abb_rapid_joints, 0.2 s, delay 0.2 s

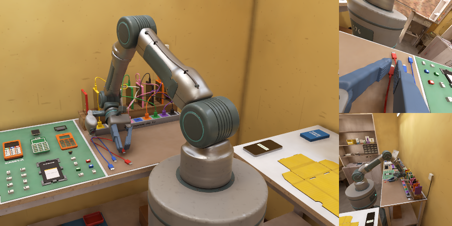R joints -32 56 94 16 92 3, 307 254 30, -87 -22 -44, -28 95 9, 11. Torso joints 171. Base. Camera -764 213 622, 91 -11 -39, -11 -99 3
MoveAbsJ [-32.0,56.0,94.4,16.1,91.9,2.8], vmax, fine, tool0;
g_MoveTo 11.1;
Set_torso [171.0];
Set_base [0.0,0.0,0.0];

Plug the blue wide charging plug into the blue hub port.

MoveAbsJ [-37.7,53.3,94.8,17.5,93.5,4.3], vmax, fine, tool0;
g_MoveTo 9.6;
Set_base [-0.2,0.1,0.0];
